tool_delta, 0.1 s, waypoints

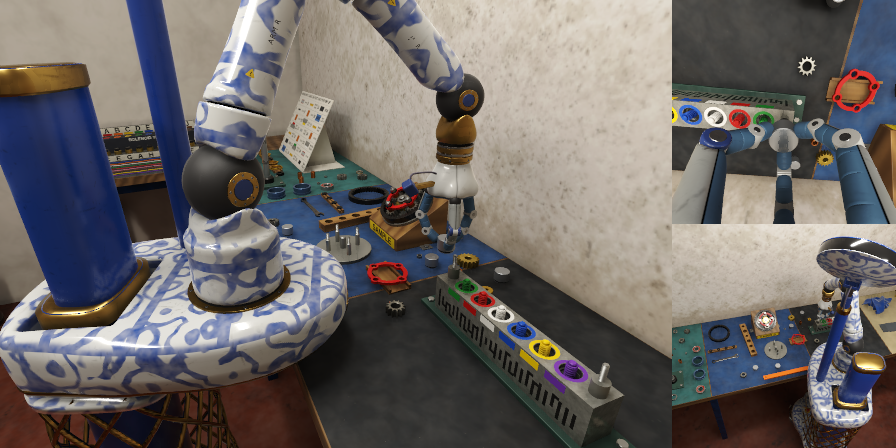R 193 336 662, -1 100 0, 7 0 100, 26, tips 0 -21 144, 18 10 144, -18 10 144. Base. Camera 509, -2 41 91, 100 4 0

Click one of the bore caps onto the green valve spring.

R476483500501500502486t500530481i463479468m537479467 B500500500
